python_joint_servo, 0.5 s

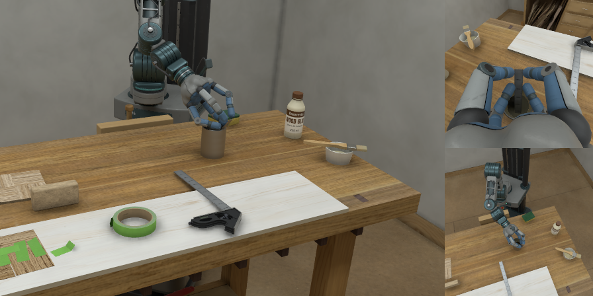R joints -21 0 2 131 -40 1 105, 522 410 1023, 29 80 -53, 53 -59 -60, 31, tips 0 -25 157, 24 0 157, 0 25 157, -25 0 157. Torso joints 544. Camera 2076 780 1631, -89 -21 -40, -26 96 7
arm.servo_j([-0.374, 0.002, 0.030, 2.280, -0.691, 0.014, 1.827])
arm.gripper.move(0.031)
arm.move_thumb(0.000, -0.025, 0.157)
arm.move_index(0.024, 0.000, 0.157)
arm.move_middle(0.000, 0.025, 0.157)
arm.move_ring(-0.025, 0.000, 0.157)
torso.move(0.544)

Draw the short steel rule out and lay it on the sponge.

arm.servo_j([-0.331, 0.007, -0.072, 2.304, -0.729, 0.093, 1.854])
arm.gripper.move(0.033)
arm.move_thumb(0.000, -0.026, 0.157)
arm.move_index(0.027, 0.000, 0.157)
arm.move_middle(0.000, 0.026, 0.157)
arm.move_ring(-0.027, 0.000, 0.157)
